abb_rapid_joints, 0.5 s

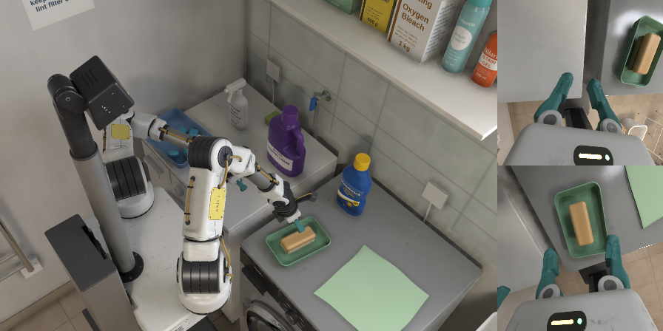R joints -51 42 -38 121 -112 -14 -31, 458 -95 179, 34 -6 -94, -16 -99 0, 72. L joints 73 97 72 130 58 -59 55, 428 138 147, 37 -20 -91, -19 -97 14, 22. Torso joints 827. Camera -212 -671 1478, 41 49 -77, 78 -63 1
T_ROB_R: MoveAbsJ [-51.4,42.2,-38.4,121.2,-111.7,-14.2,-31.3], vmax, fine, tool0;
T_ROB_R: g_MoveTo 72.0;
T_ROB_L: MoveAbsJ [73.0,96.7,71.7,129.8,58.4,-59.4,54.9], vmax, fine, tool0;
T_ROB_L: g_MoveTo 22.0;
Set_torso [826.9];

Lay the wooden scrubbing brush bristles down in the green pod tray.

Stop;
